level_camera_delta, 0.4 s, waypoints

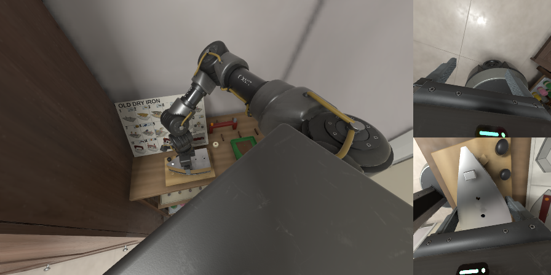R -98 663 313, 0 100 -1, -20 1 98, 99. L -277 1040 -445, 0 100 0, -32 0 95, 110. Base. Head -40 55. Camera 1528, 0 82 57, 100 0 0

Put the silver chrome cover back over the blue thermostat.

R500510500500500500493 L500500501 B500500500 E501500
